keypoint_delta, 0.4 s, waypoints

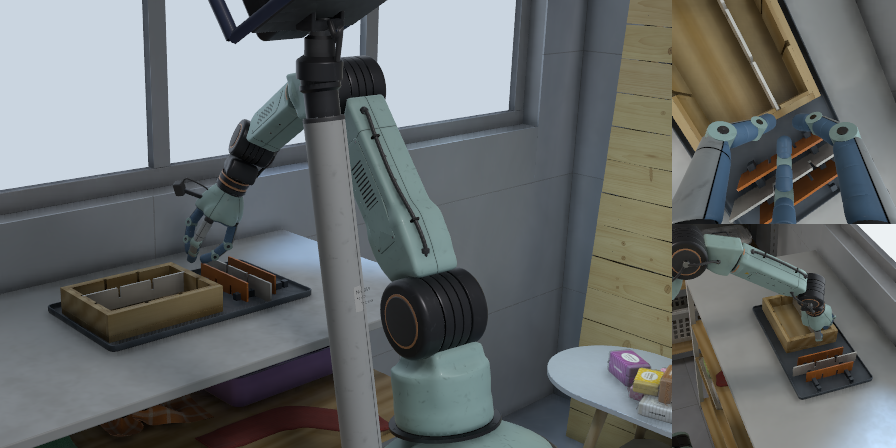R -262 584 1787, -45 89 6, 22 5 97, 21, tips 0 -19 147, 16 10 146, -16 9 146. Base. Camera 1515, 0 28 96, 100 -2 0

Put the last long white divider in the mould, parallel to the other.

R537498516508506547545505539t500500500i499500500m501500500 B500500500
